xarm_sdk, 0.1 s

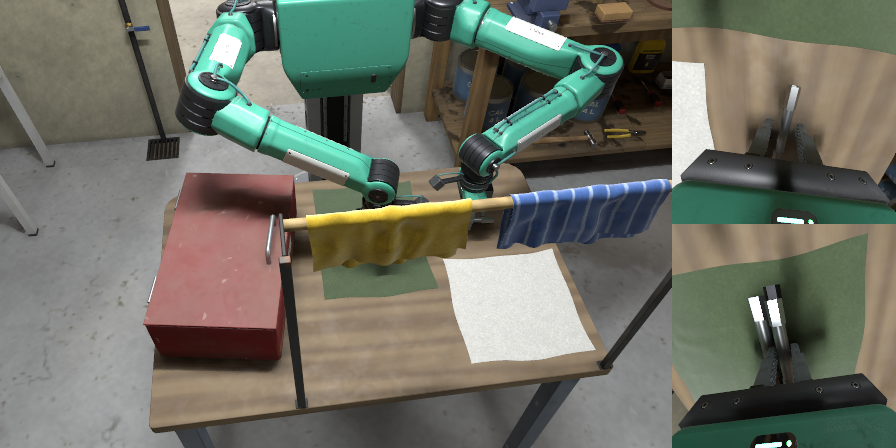R 575 5 35, -3 0 -100, 100 0 -3, 20. L 517 236 15, 1 1 -100, -99 11 0, 35. Base. Camera 1380 -193 1091, -63 9 -77, 14 99 0
right.set_servo_cartesian([575.0, 4.6, 34.9, -178.4, 0.2, 90.2])
right.set_gripper_position(158)
left.set_servo_cartesian([516.8, 236.4, 14.9, -179.7, 0.3, -96.6])
left.set_gripper_position(269)
base.move(0.0, 0.0, 0.0)

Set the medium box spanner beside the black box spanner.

right.set_servo_cartesian([574.9, 4.7, 35.3, -178.4, 0.2, 90.2])
right.set_gripper_position(274)
left.set_servo_cartesian([517.5, 236.2, 14.8, -179.7, 0.3, -96.6])
left.set_gripper_position(223)
base.move(-0.2, 0.0, 0.0)
